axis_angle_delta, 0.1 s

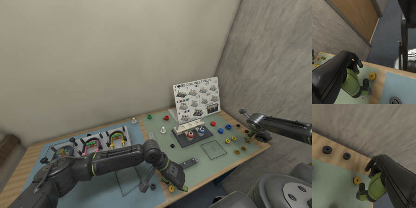R 233 -740 874, 0 0 -100, -26 -96 0, 21, tips 17 22 106, 17 72 108, 7 43 74, -10 40 66, -22 39 60. L 210 -159 882, 0 0 -100, 71 71 0, 21, tips 17 -22 106, 17 -72 108, 7 -44 74, -10 -40 66, -21 -39 59. Base. Camera 102 -37 1454, 73 -29 -61, -37 -93 0

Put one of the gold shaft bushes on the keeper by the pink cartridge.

right position: 0.1 0.1 -0.2; rotation: -0.01 0.57 0.82 0.1; gripper: 2.1; thumb: 0.0 0.0 0.1; index: 0.0 0.0 0.0; middle: 0.0 0.0 0.0; ring: 0.0 0.0 0.0; little: 0.0 0.0 0.0
left position: 0.0 0.0 0.0; gripper: 2.1; thumb: 0.0 0.0 0.0; index: 0.0 0.0 0.0; middle: 0.0 0.0 0.0; ring: 0.0 0.0 -0.1; little: 0.0 0.0 -0.1
base: 0.0 0.0 0.0
